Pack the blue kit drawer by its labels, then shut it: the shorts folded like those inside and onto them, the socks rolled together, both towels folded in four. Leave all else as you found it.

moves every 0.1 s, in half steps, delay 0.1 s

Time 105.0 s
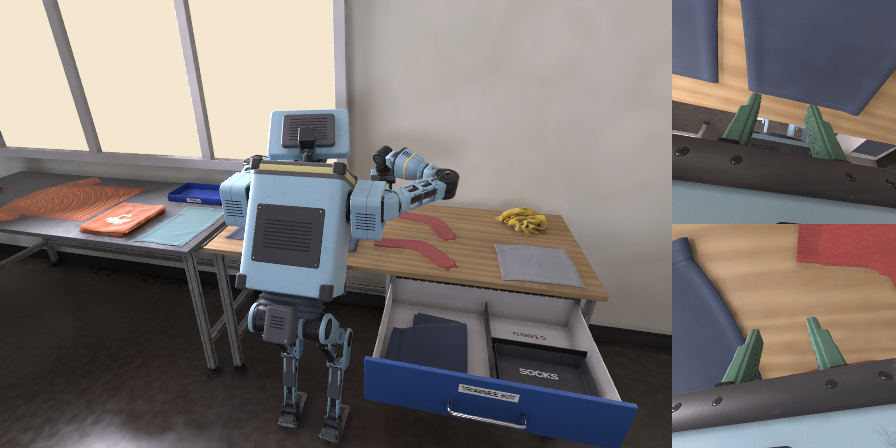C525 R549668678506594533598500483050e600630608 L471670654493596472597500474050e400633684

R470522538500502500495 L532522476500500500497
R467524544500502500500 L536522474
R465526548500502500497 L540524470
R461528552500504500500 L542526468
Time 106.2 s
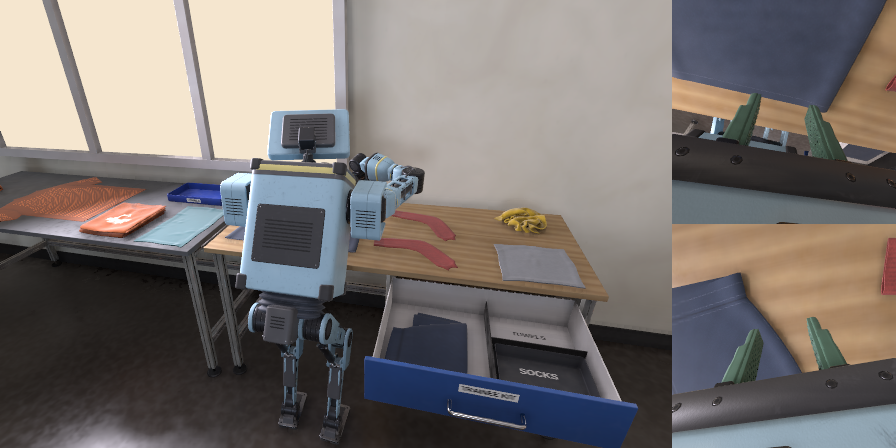C525 R523686713508595531597500476047e569637641 L499688633493596471597500475047e433642679

R461536552 L540536468
R463538548 L538538472
R467540544e444514523 L532538476
R472540538 L526538480
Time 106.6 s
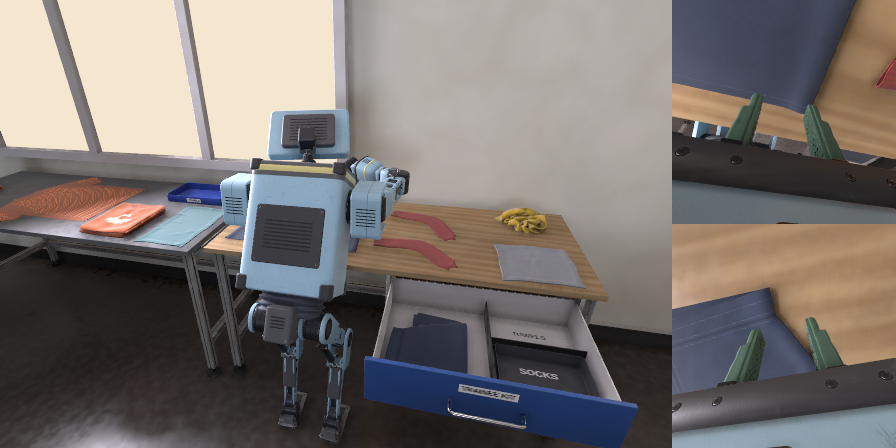C525 R515695724508595531597500475047e556641647 L507696626492595471597500475047e442646675

R478540530 L520538486
R484540520 L514536490
R488536514 L508532492
R494532508 L504528496
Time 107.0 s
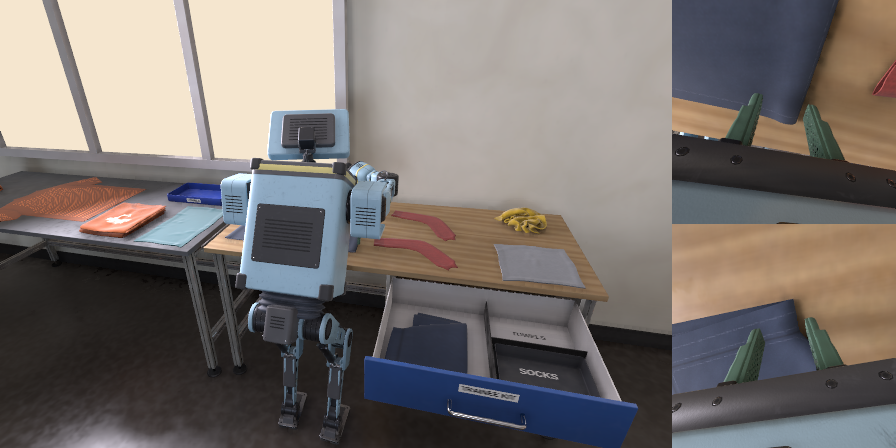C525 R511702729508595531597500475047e549645649 L511703623493595471597500475047e445649673

R498526504 L502522500
R500516502 L500512500
R500506500
hold
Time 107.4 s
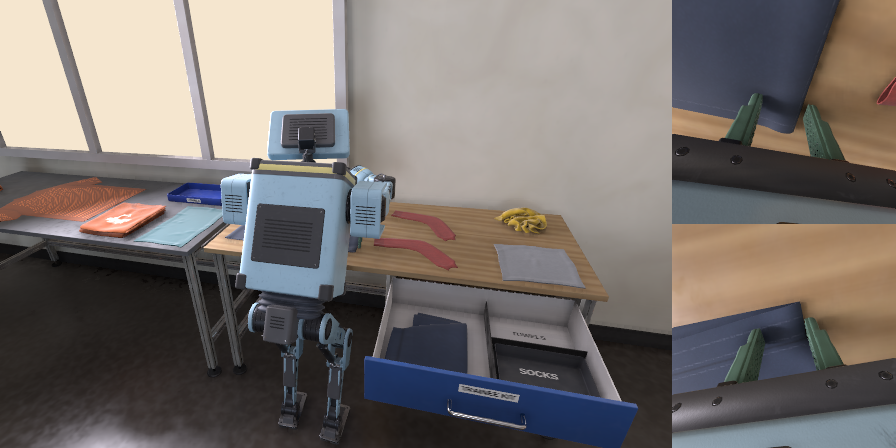C525 R510707731508594532597500475047e547648649 L512707623492596471597500475047e446651672

hold
R500504500500500500494 L500508500500500498494
R500504502500500500490 L500506500500500498490
hold
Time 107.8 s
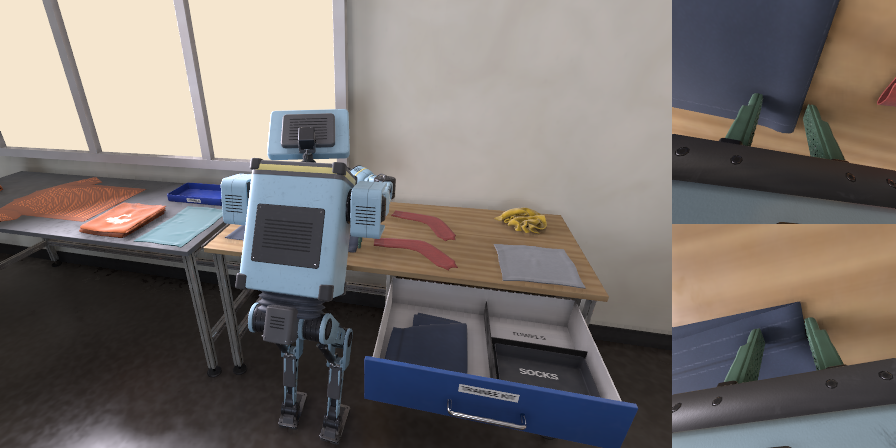C525 R510707731508594532597500475044e547648649 L512707623492596472597501475047e446651672

R502504500 L500506500
hold
R502504500498502500495 L500506500500500500494
R500504500
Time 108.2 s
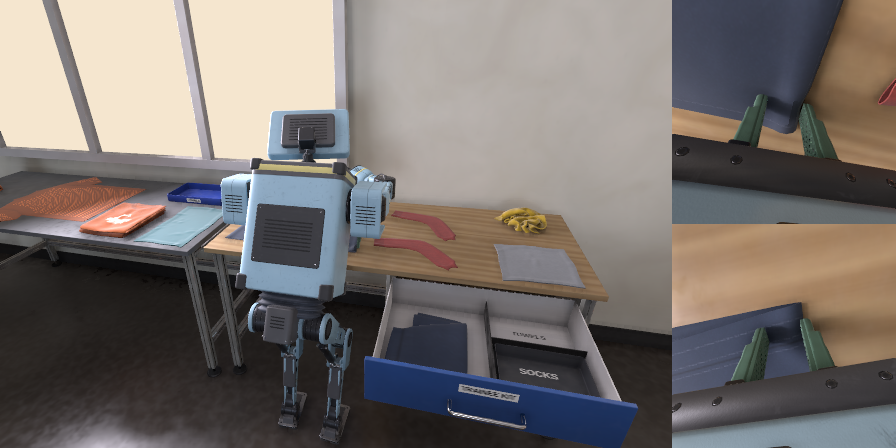C525 R509707731508595532597500475032e547648649 L511707623492596472597501475032e446651672

hold
L500506500
R502504500500500500496 L500506500498500498495
hold
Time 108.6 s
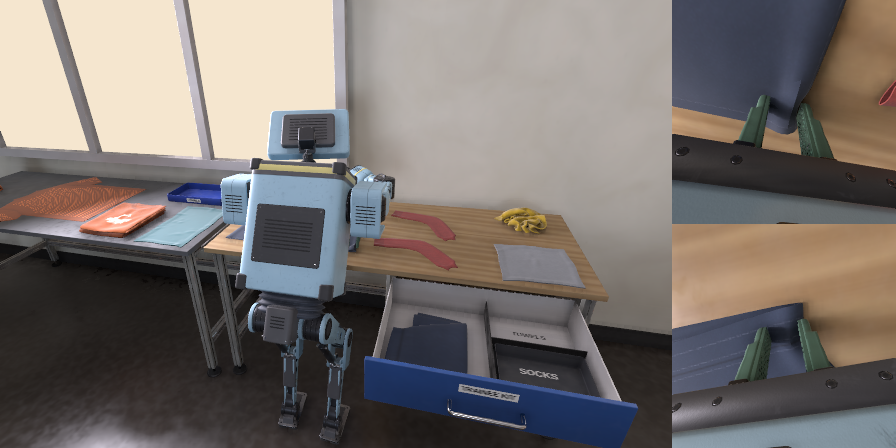C525 R509707731508595532597500475028e546648649 L511707623492596472597501475027e446651672

R502504502 L500506500
R502504502500500500495 L500506500500500498495
R500504500
hold
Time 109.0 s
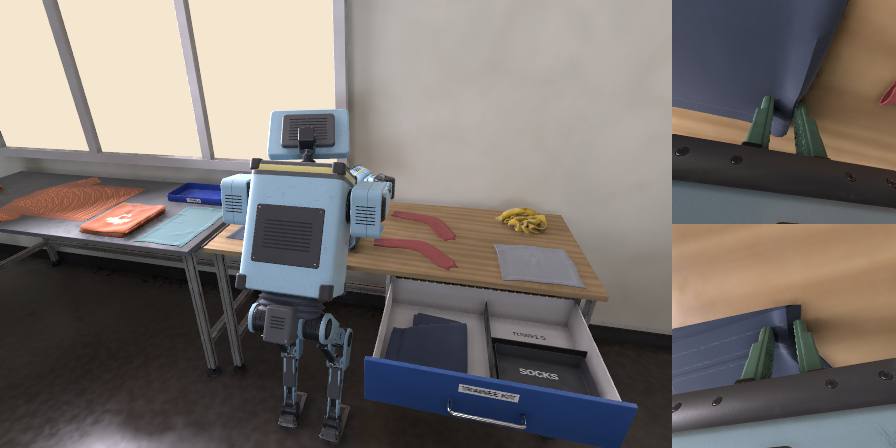C525 R509707731508594532597501475023e546648649 L511707623492596472597500475023e445651672

L500506500
R502504500498500498495 L500506500500500500495
hold
R502504500500500500500 L500506500
hold
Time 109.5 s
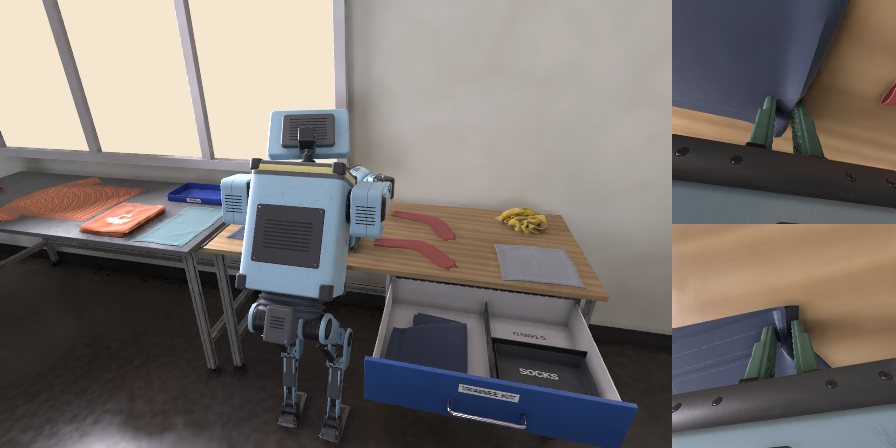C525 R509707731508595531597500475019e546648650 L511707623492596472597501475018e445651672

R502504500500500500495 L500506500498500498495
R500504502
L500506502
L500506502500500500500
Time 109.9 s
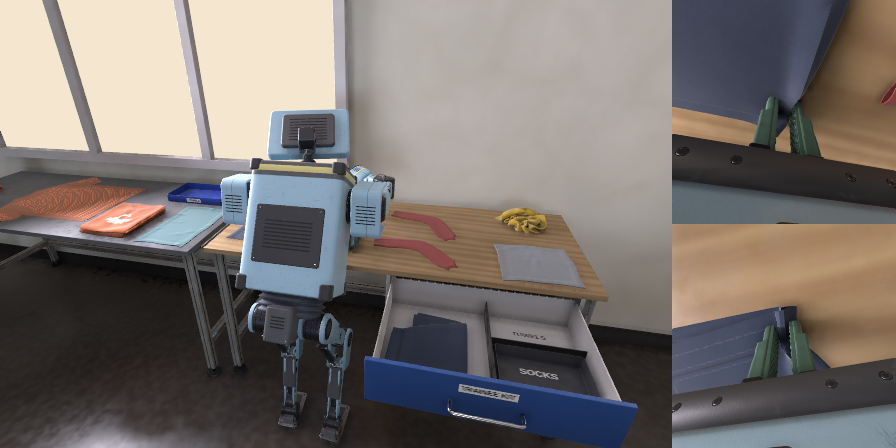C525 R509707731508594532597500475014e546648650 L511707623492596471597500475014e445651673

R502504500500500500496 L500506500500500500495
R500504500
R500504500500500500497 L500506500
hold
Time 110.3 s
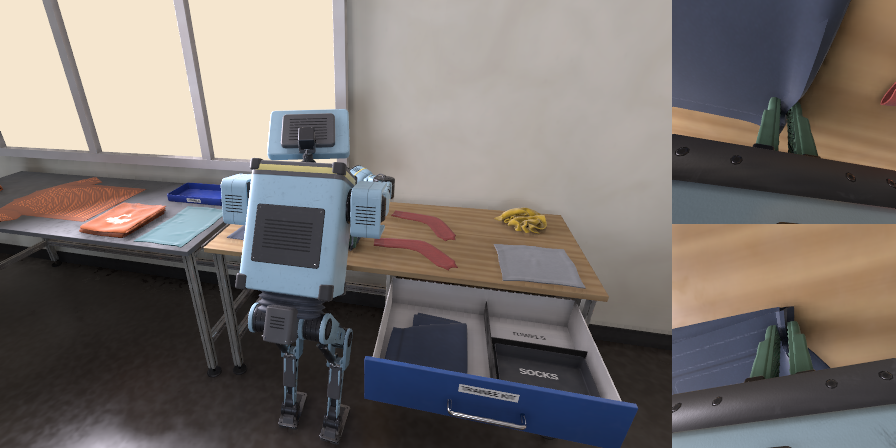C525 R509707731508594532597500475011e546648650 L511707623492596472597500475010e445651673

hold
R500504502498500500497 L500506500500500500497
hold
L498506500
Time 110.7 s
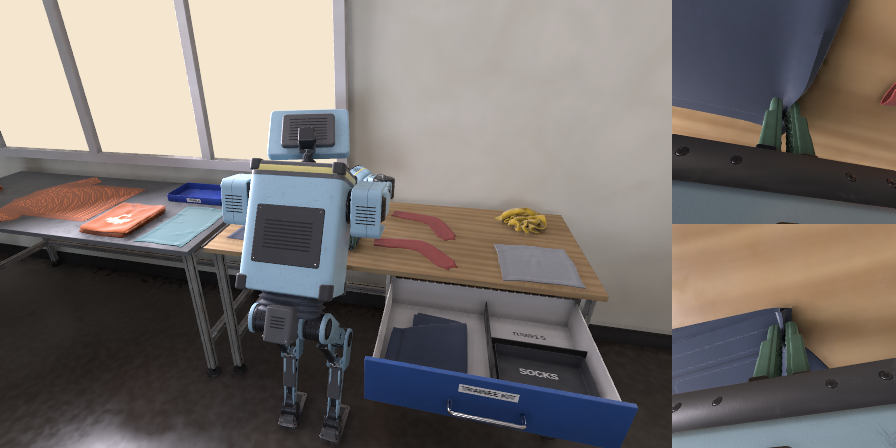C525 R509707731508595531597500475007e545648650 L511707623492596472597500474007e445651673

hold
R498504500
hold
L498506500
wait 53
R498502502 L496498500
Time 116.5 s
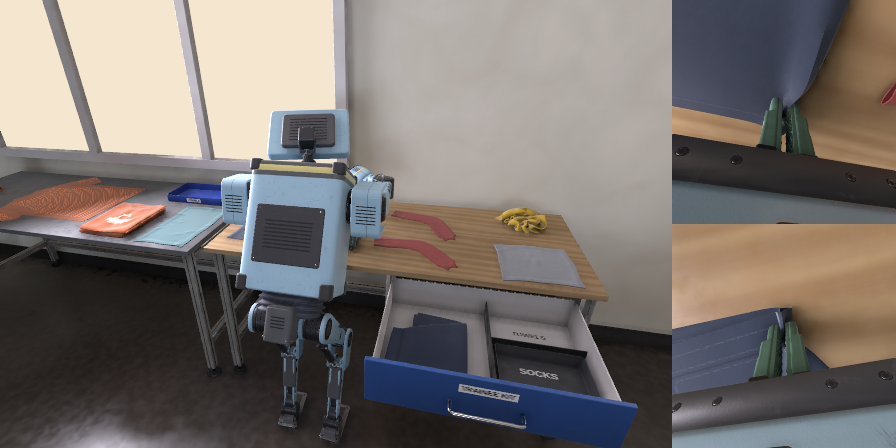C525 R509707731509595531597500475007e545648650 L510707623492596472597500474006e445651673

R496498502 L492490502498500498500
R496494502 L490480502
R494490502 L488472502498498496500
R494486500 L484468504498498496500
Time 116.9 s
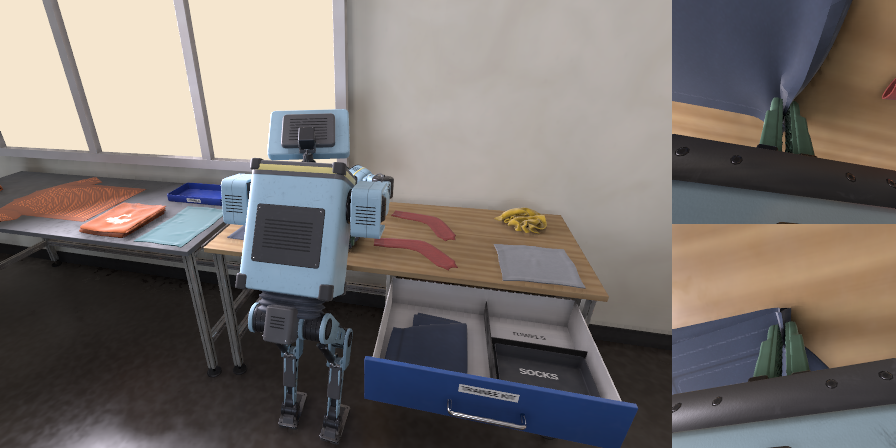C525 R508706731508595531597500475006e544647650 L508703624495595471597498475005e442650675

R494484502 L480466504498500496500
R492482502 L474462506498500496500
R490482502 L472458508496498496500e464476518
R490480502 L468458508496498496500
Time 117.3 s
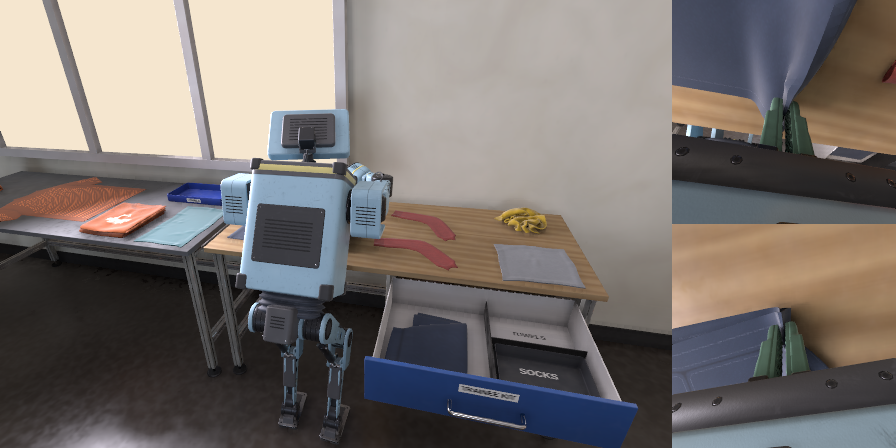C525 R506703731508595531597500475006e544646650 L504695625498595470597495476005e437647677

R490480504 L466458508496500494500
R488482504 L462460510496500494500
R486482502 L462460512498500496500
R488482502 L462460510498500496500
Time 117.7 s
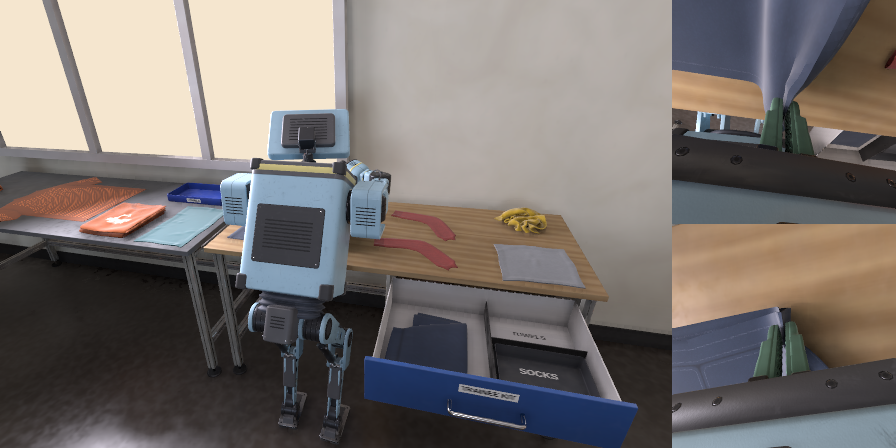C525 R503698732508595531597500475006e541643651 L495685628502594467597489476005e425642682

R488482502e490484502 L462462510496498494500
R486482504 L460462510496498494500
R484482504 L460462512496500496500
R486482502 L460462510496500496500
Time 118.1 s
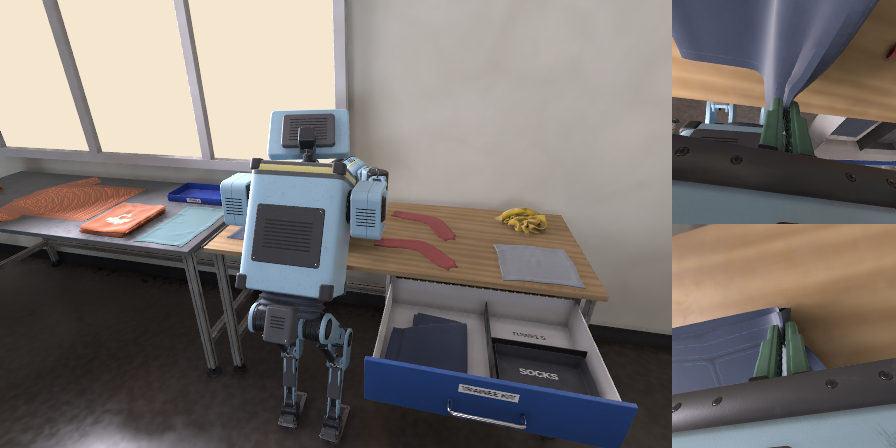C525 R500694733508595531597500475006e538641652 L486676630507593465596484477005e414640684

R488482502 L462462510498498494500
R486484502 L462464510498498494500
R486484502 L464464510496500496500
R490484504 L468468510496500496500
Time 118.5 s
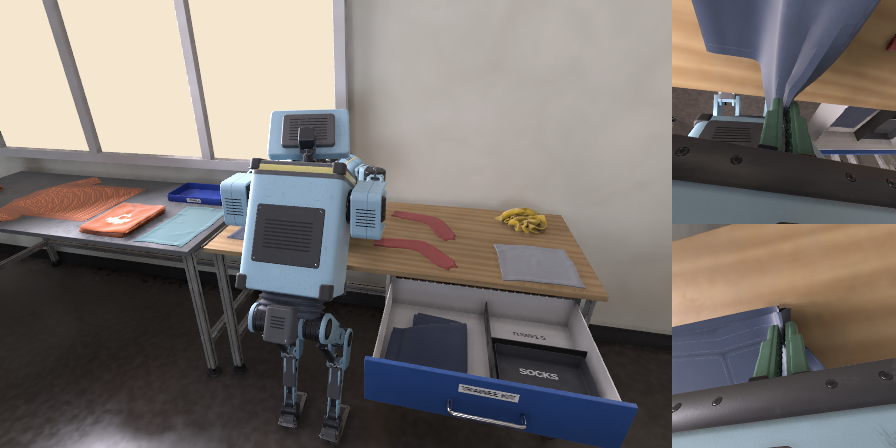C525 R498691733508595531597500475006e536639652 L479669632511592463596480479005e406638685

R492486502 L472470508
R492490502 L476474506498500498500
R492490502 L480478506498500498500
R494490502 L482482506498500498500
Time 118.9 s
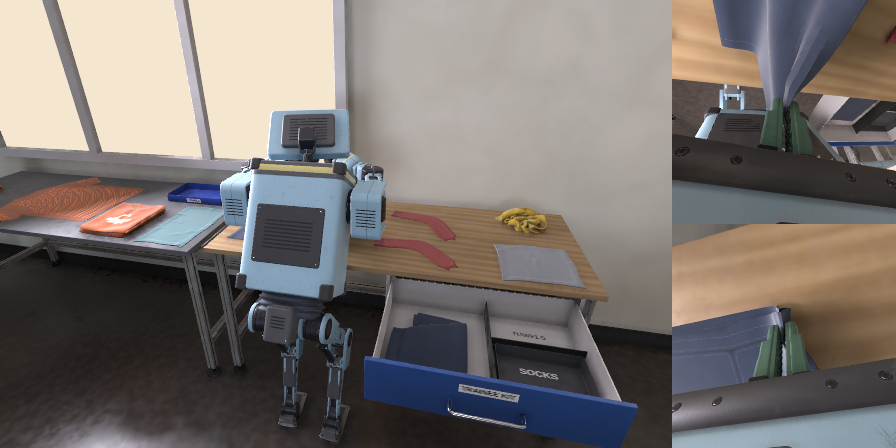C525 R496687734508595531597500475006e533637652 L472662634514591462595477479005e397636684

R496492502 L486484504498500498500
hold
hold
hold
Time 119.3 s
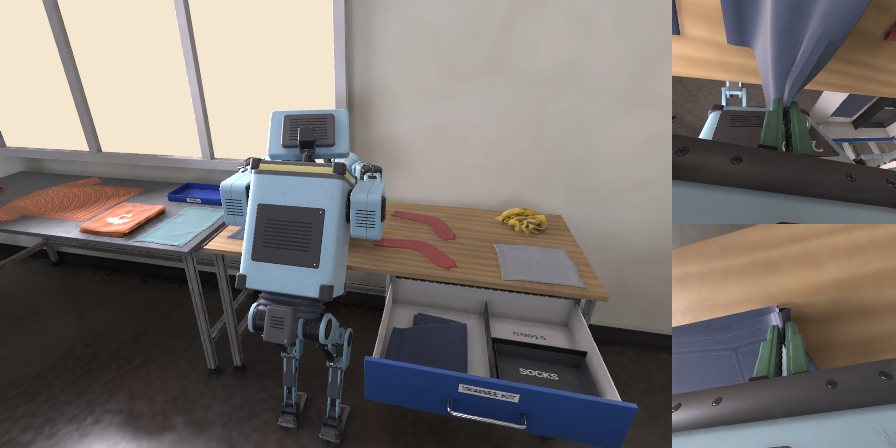C525 R495686734508595531597500475006e532637652 L470660635515591461595476479005e394636684

hold
hold
hold
hold
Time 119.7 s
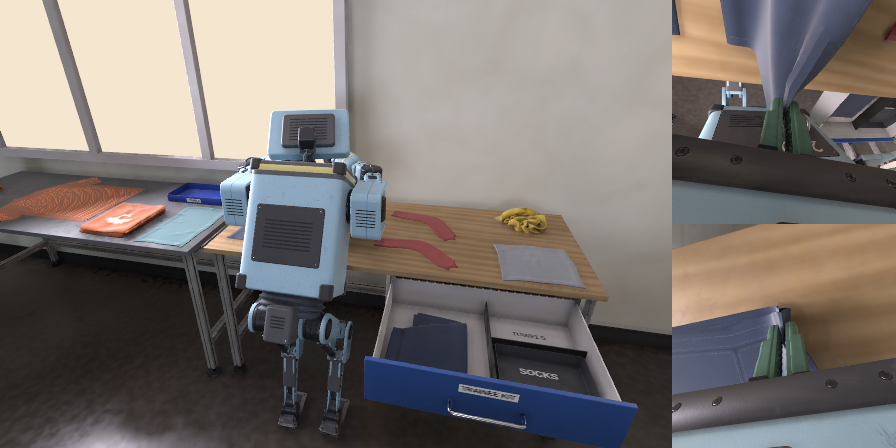C525 R495686734508595531597500475006e532637652 L470660635515591461595476480005e394636684

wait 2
B501503503
B503509510
B505517518
B507524526
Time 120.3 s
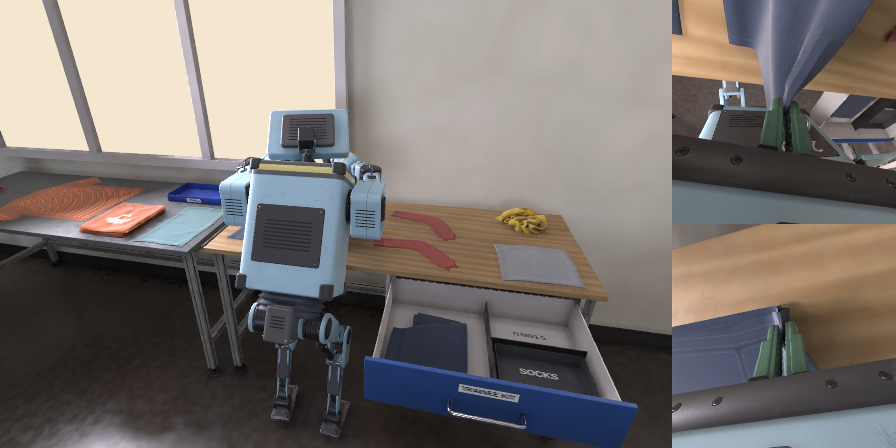C525 R492686735508595531597500476006e530637654 L469660636515591461595476481005e392636684

B508528531
B509530533
B509530533
R500500500 B508528530
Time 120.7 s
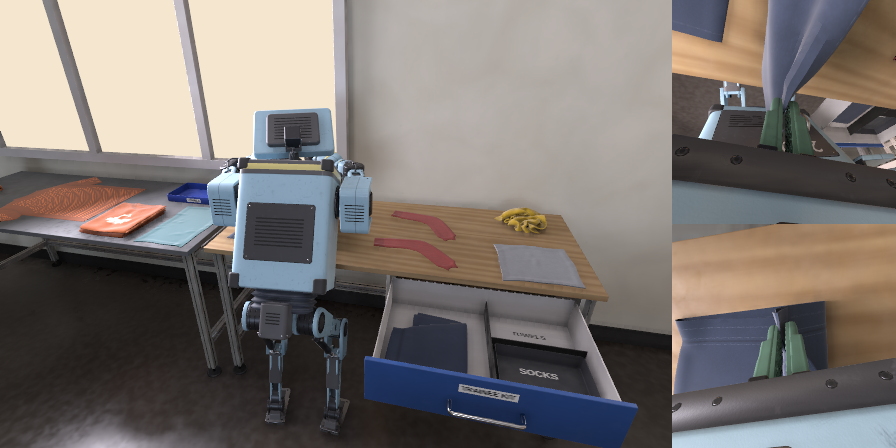C525 R462686745505595532599500486006e505637669 L449660643519591463597476491005e365636683

B507523525
B505517518
B503509510
hold
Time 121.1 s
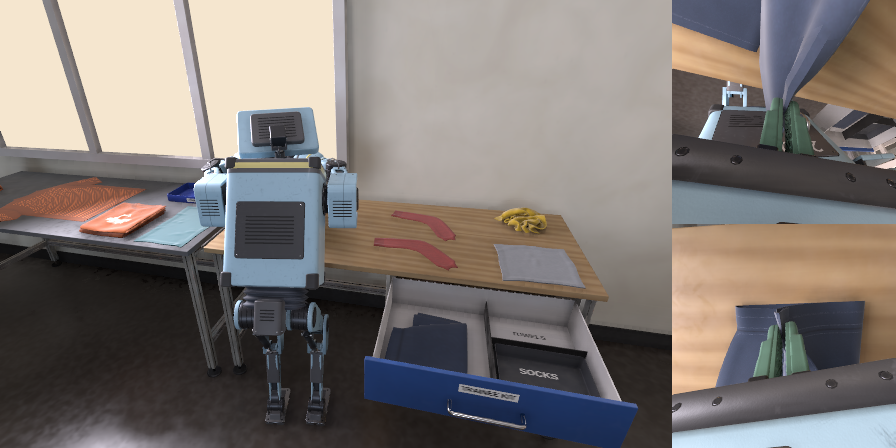C525 R440687749503595532600500493006e492637676 L435660647522591464597476497005e351636681

hold
hold
hold
hold
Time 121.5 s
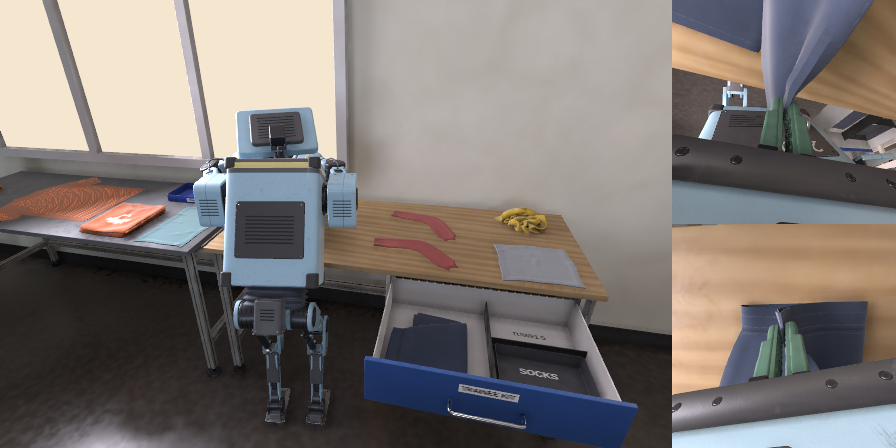C525 R441686749502595532600500493006e492637676 L435660647522591464597476497005e351636681

hold
hold
hold
hold
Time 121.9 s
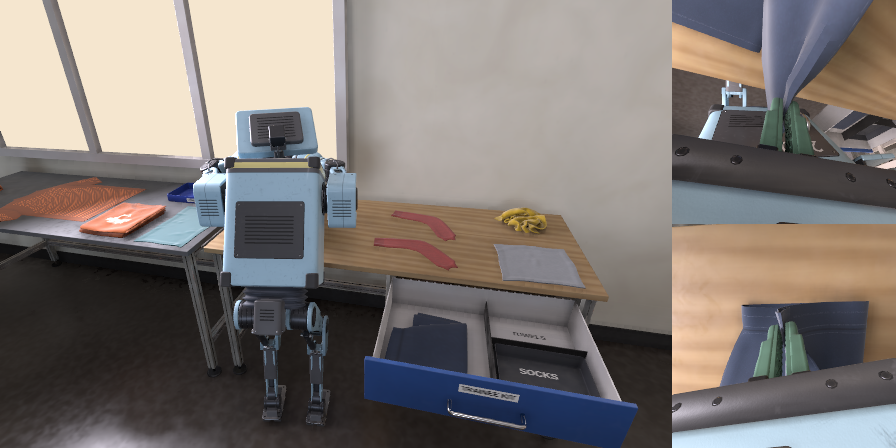C525 R441686749502595532600500493006e492637676 L435660647522591464597476497005e351636681

hold
hold
hold
hold
R498500502 L491500503
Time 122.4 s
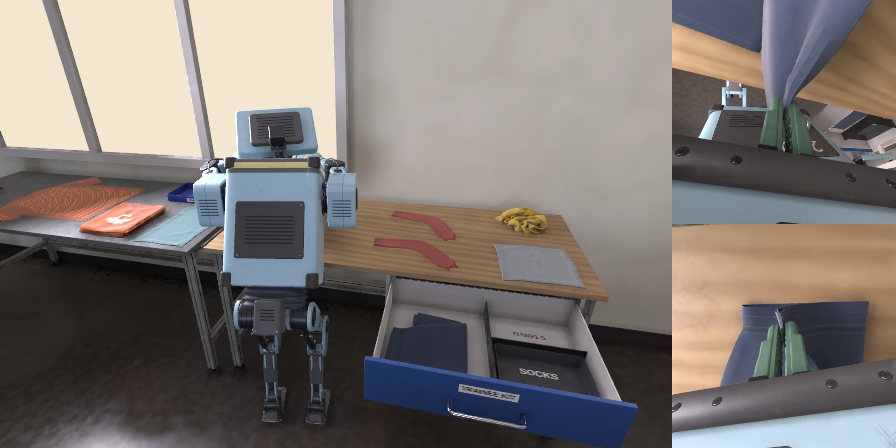C525 R441686749502595532600500493006e492637676 L435660647522591464597476497005e351636681

R496502501502500500500 L483500503500500498500
R494502501502502500500 L479502504
R495504503502502500500 L475502506500502498500
R493504503504502501500 L470504507501502496500
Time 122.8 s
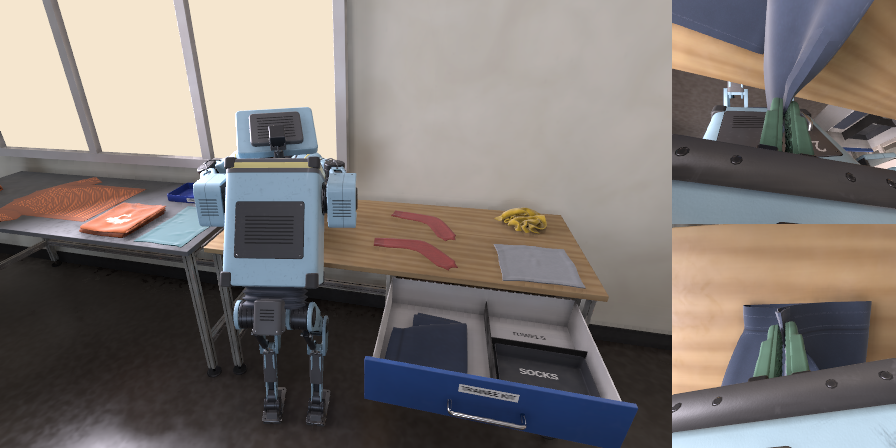C525 R440687750502594533600500492006e491637676 L431660648523591465597475497005e346637680

R493506503504502501500 L466506508501502496500
R491508503504502501500 L462510509499502496500
R491508503504504501500 L459512511499502496500
R491508503504504501500 L456516510501502494500
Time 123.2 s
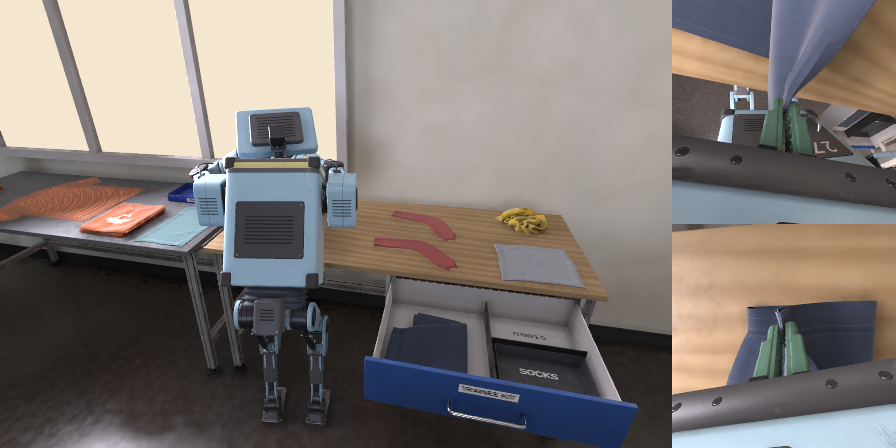C525 R438688750503593536600501491006e490638676 L423662650525590464596471496005e336641675

R491510503504502503500 L452518510501502494500
R489512502506502503500 L450522509501504494500e441514457
R491512503506504501500 L452524510501504494500
R491512503504504501500 L454524510501502494500
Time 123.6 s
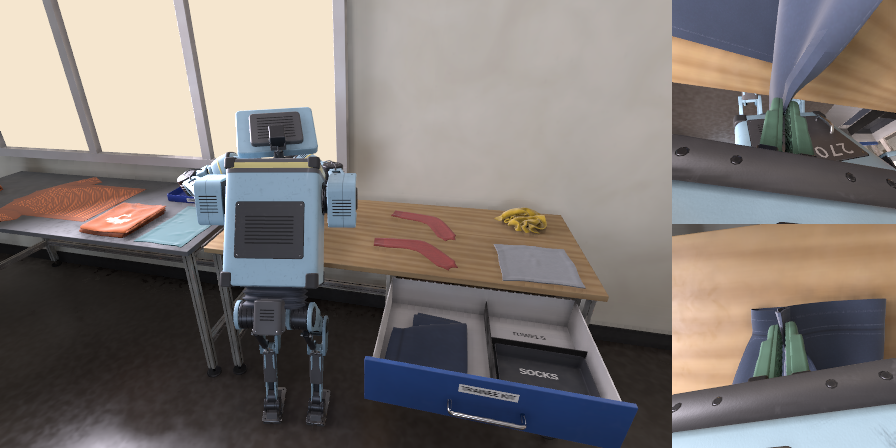C525 R436691751502592539599503488006e490640676 L413666653529589465594467493005e322645665

R491512503504504501500 L454526510501502496500
R491512503506504501500 L452530510501502496500
R493512503506502501500 L454530510499502494500
R493512503506502501500 L456532508499504494500
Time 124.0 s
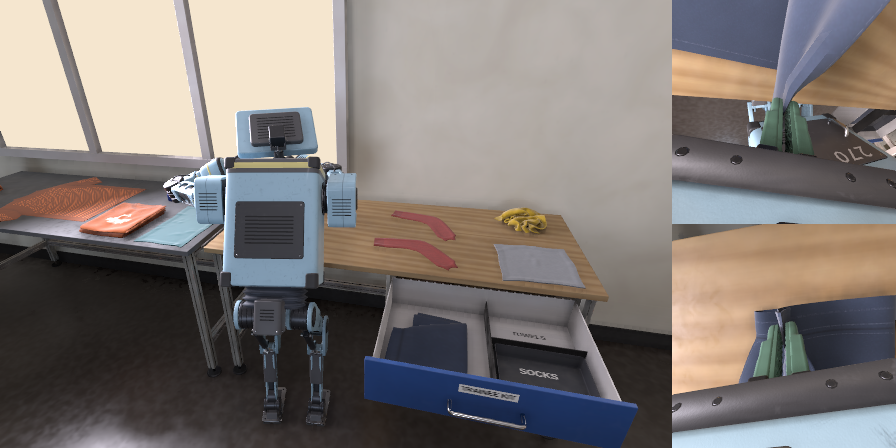C525 R434693751503591542599504485006e489641675 L403672655532588465593463492005e314648657

R493514503506504501500 L456534508501504494500
R491514503504504501500 L456534508501502494500
R493512503504504501500 L458534509501502494500
R493512503506504503500 L460536509501502494500
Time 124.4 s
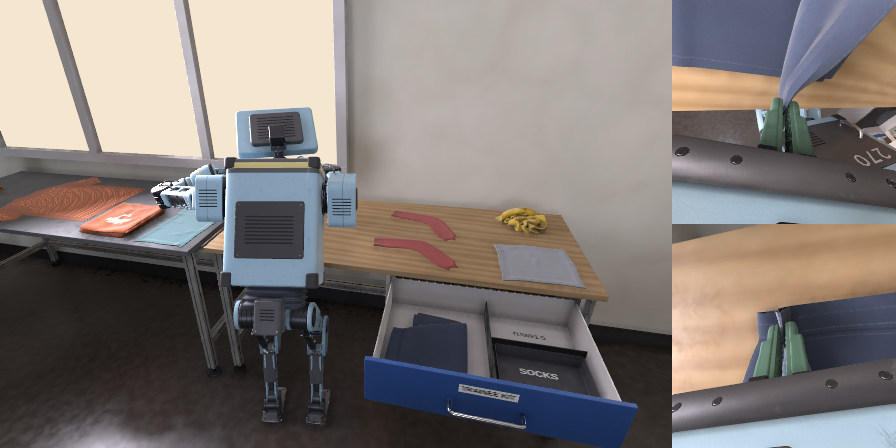C525 R433696752503589545598505483006e487643675 L392680657536586464590458490005e304649641

R493514503506502503500 L460538507501502494500
R496514501506502501500 L460538505501502494500
R494512501506504501500 L462538506501502494500
R495512503504504501500 L466536506501502496500
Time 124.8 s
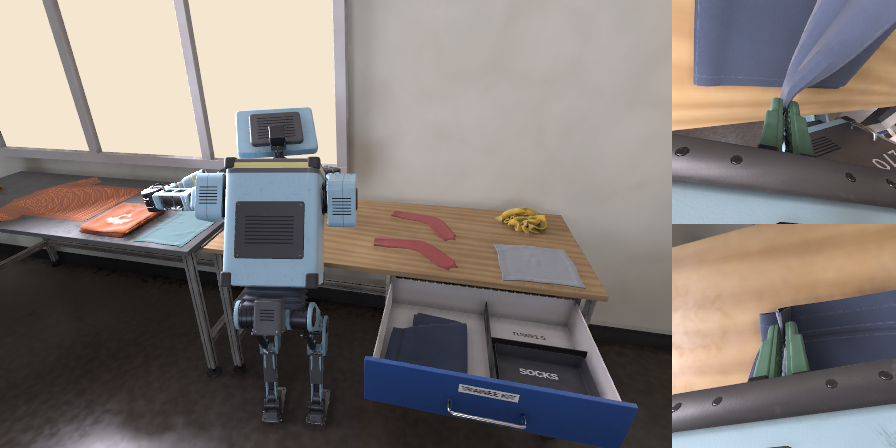C525 R431699752503587549598507481006e487645675 L383689659540585465588453488005e299648631

R495512503504502501500 L470534507501502496500
R498510502504502501500 L477532506501502496500
R500508502504502501500 L479530504501502496500
R500508502504502501500 L481526503501502496500
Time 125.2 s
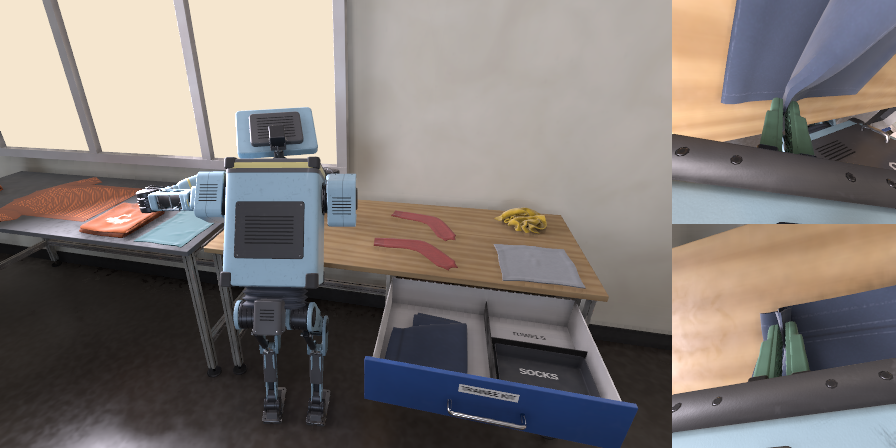C525 R430701752503586551597508479007e486647675 L378696660542583465586451486005e297647627

R498508502502502500500 L484524501
R498506502502502500500 L487520502500502498500
R500506502 L491516503
L496508501
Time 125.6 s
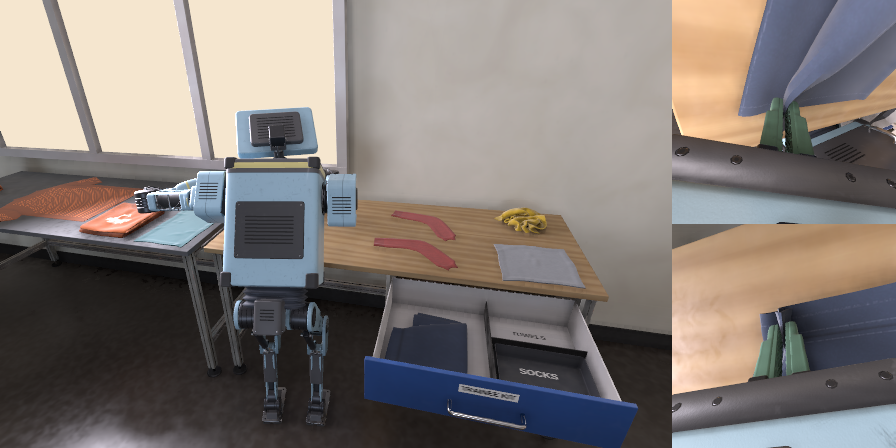C525 R430703753504585553597509478007e486648674 L374701661544582464584448485005e297647625

hold
hold
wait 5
R498500502502500502500 L498500502
R493498503501500504511 L496500501500500500511
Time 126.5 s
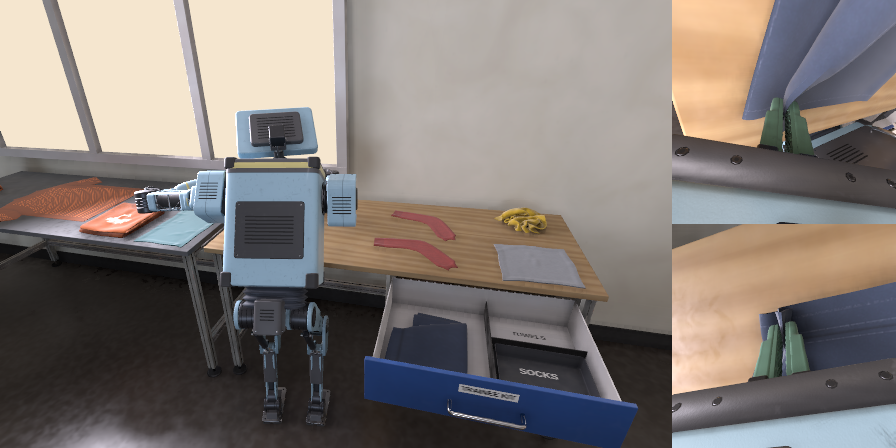C525 R430703753504585553597510478007e486648674 L374702661544583465584449485005e297647625

R491498503501498506500 L494498501
R489498502503498507513 L494498501498500500515
R491498503503498507500 L496498501
R491498503501498506509 L496498501500500500508
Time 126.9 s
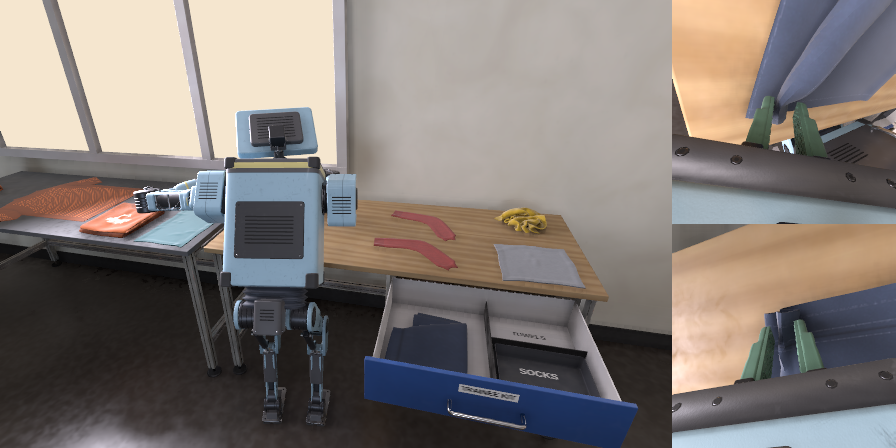C525 R428703753499584554597514479026e487648674 L373702661544582464584448485024e296647624

R491498503501498506500 L496498501
R490496500503498507500 L493498503
R488486500501498506500e499488504 L487490504
R486474501497498506500 L481482507
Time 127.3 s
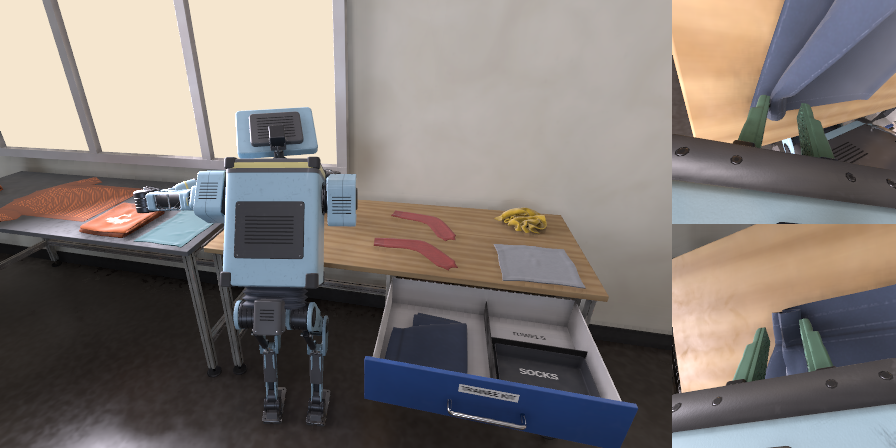C525 R426702754495583555596519480035e488648675 L371701662544582464584448485032e296646623

R486464500497498506500 L477478506
R487466494495498505503 L479476506500500500504
R493464493495498505500 L480474509503500505500
R496466489497498506507 L480476509506502511504
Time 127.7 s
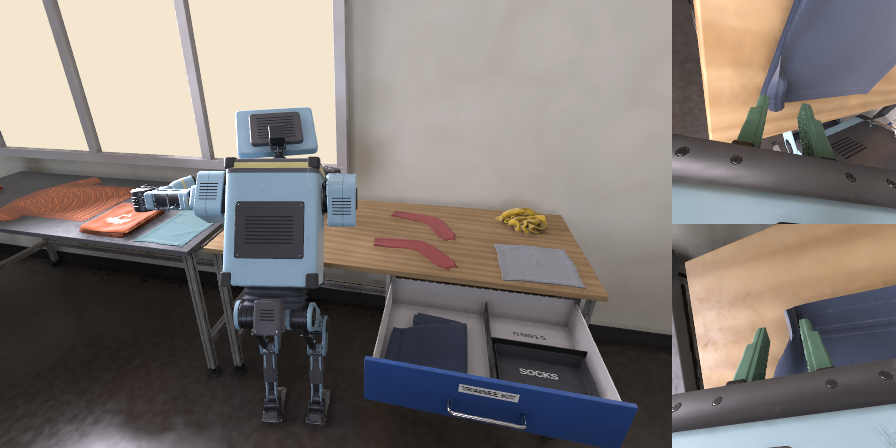C525 R424696753491584553596522481036e487645675 L367697663544582464584448485036e295643621

R500468486497498506500 L483474507506502513500
R503468484497498508504 L484472509506502513505
R505468481497498508500 L484472509505502515500
R506470479497498506504 L486472508505500515505
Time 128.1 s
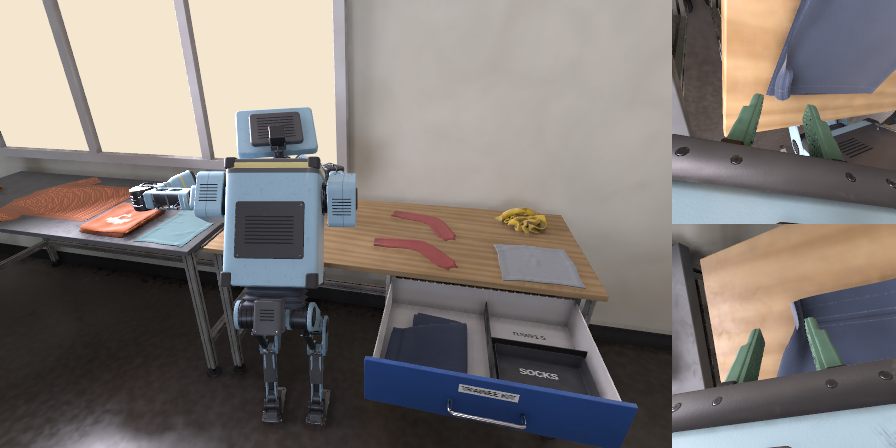C525 R423687750485585550595527482047e494641676 L362690665535588468589458482045e295642622

R506474477 L488472508508500514500
R506478475498500500503e522480502 L486472508508502514503
R506480475 L486476508506502513500
R506484479 L488480508504500511500
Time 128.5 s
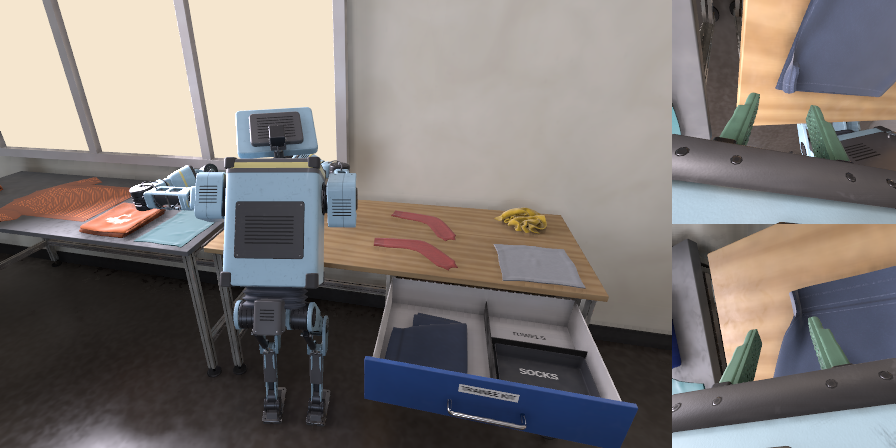C525 R425681744484586549594528482054e499638677 L359683667525593473593469479053e296641623

R503492482 L491484506503500509500
R502494486 L493488505503502507500
L496494501
R500498498500500500505 L498498500500500502505
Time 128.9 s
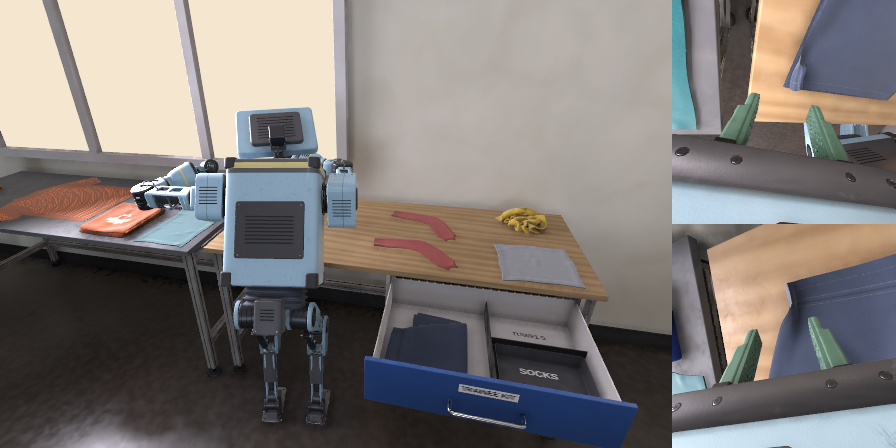C525 R426680741484586549594528482054e501637677 L358680668519595475594475478053e296641625

hold
L500500500500500500497
R500500500500500500497
hold
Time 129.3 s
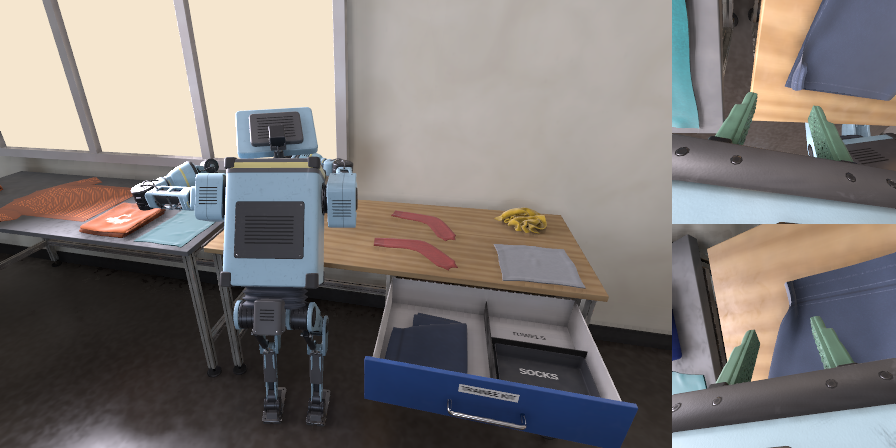C525 R426679741484586549594528482059e501637677 L357680668519595475594476478055e296641625

hold
hold
R500490500e498516498 L500490500e500492500
R500470500e491526494 L500474502e502484500
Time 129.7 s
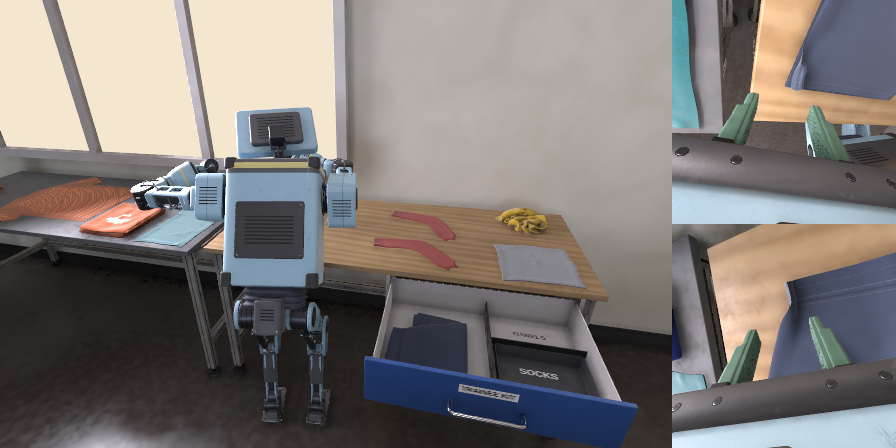C525 R425678740484586549594528482056e501639677 L357679668519595475594476478055e296641625

R500456500502500500500e486518489 L502458502502500500500e504482503
R500446502e482504487 L502448500e504478503
R500450500e480494486 L500450500e504476503
R500456500e482488487 L500456500500500500500e504474501
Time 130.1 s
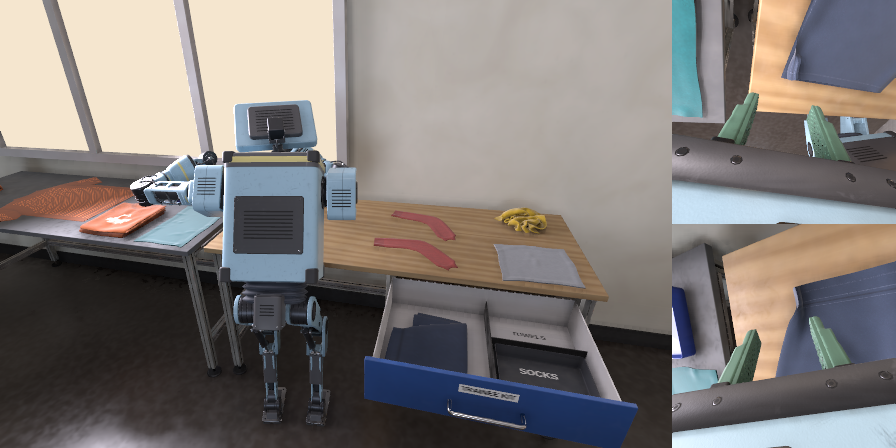C525 R425668741483585550594529482056e498640675 L357670668519595476594476478055e297637625

R500462500e484484485 L500462500e504476501
R502464500e483484483 L500462500e506478501
R500462500e477484480 L500462500e506478501
R498474500e476490477 L500470500e508480499
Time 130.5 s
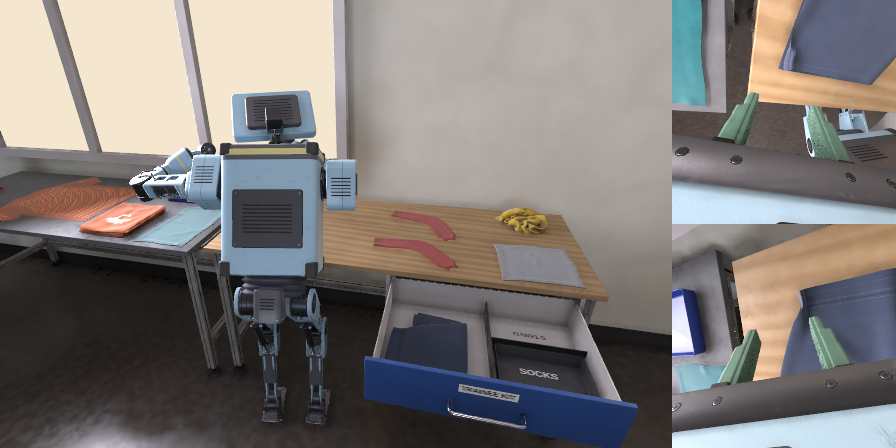C525 R426659741483585550594529483056e494637671 L358661668519595476594476478055e298631626

R500494500498500500500e476502475 L500488500498500500500e508490499
R500508500e480514484 L500500500e506502501
R500508500498500500500
hold
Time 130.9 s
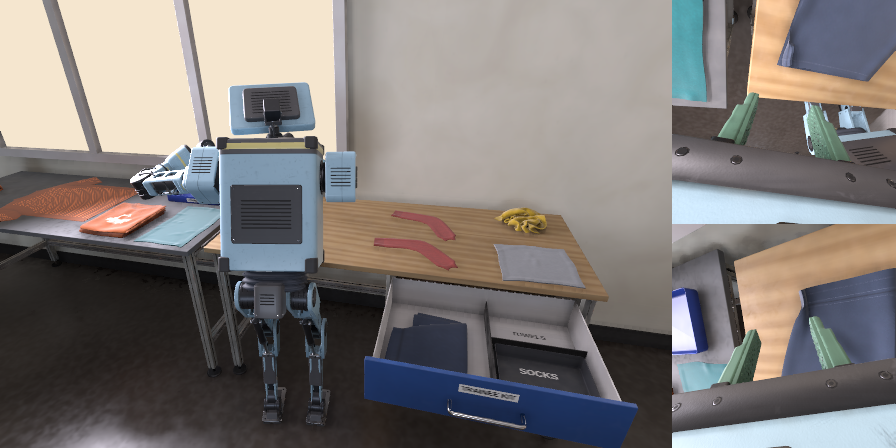C525 R426659740484586548594528482056e489638667 L357659668519595475594475478055e299630625

R500492500 L500496500
hold
R499500496500498500500 L500502500500498502500
R500504488500494498500 L502506498500494502500
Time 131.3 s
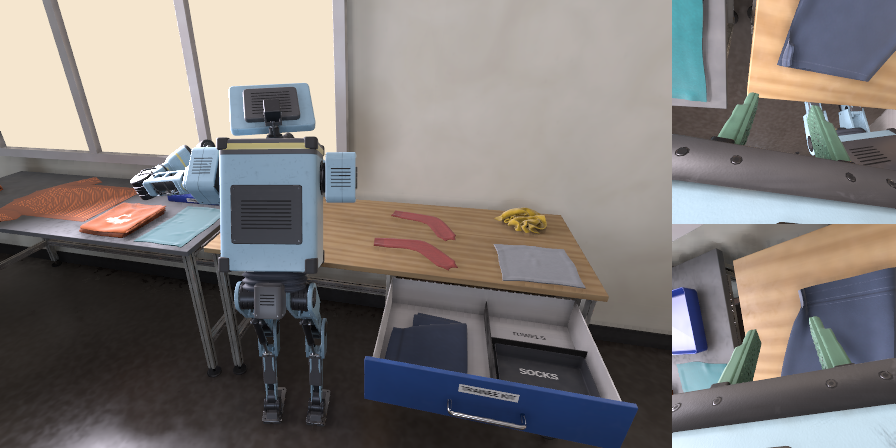C525 R425658740483586548594528483056e489638667 L357658668519595475595476479055e299630625

R500510480500490498500 L505508497500490500500e495488491
R498512475501488496500 L507510495500488500500e494482489
R497510471501486496500 L507512495500484502500e495488491
R498514467501484496500 L507516495500482502500e495492491
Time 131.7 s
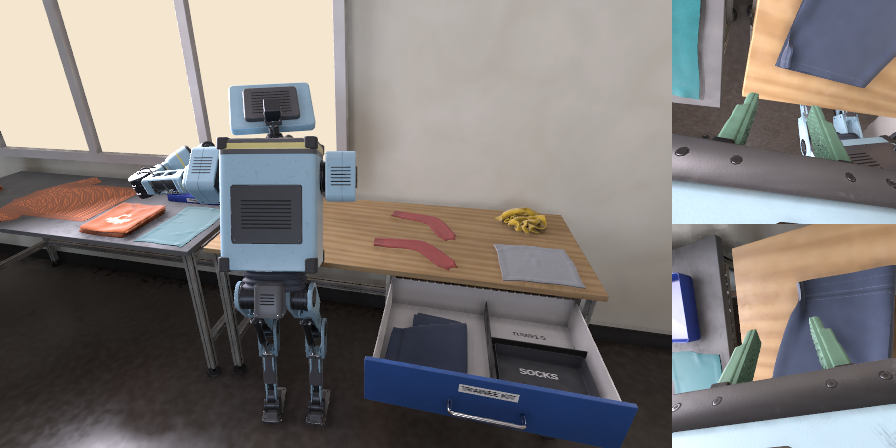C525 R425660736482586548596526490056e492640666 L359660667520595476596476486055e298628624

R498516463501482494500 L509518495500482502500
R497516459499480492500 L511518494500480502500
R496516455499478492500 L512520492500476502500
R495518450499476494500 L514520492499474504500
